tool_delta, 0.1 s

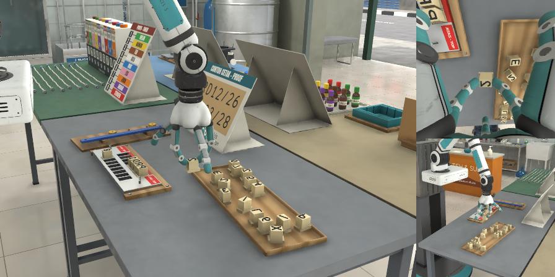R -42 432 1065, 0 100 0, 84 0 -54, 155, tips 0 -119 127, 112 -36 129, 12 16 148, -69 95 130, -20 -6 148. Base. Camera 530, 0 34 94, 100 0 0

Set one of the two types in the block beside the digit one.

R510436500501500496499t500500500i500500500m499499499r500500501l502501499 B500500500
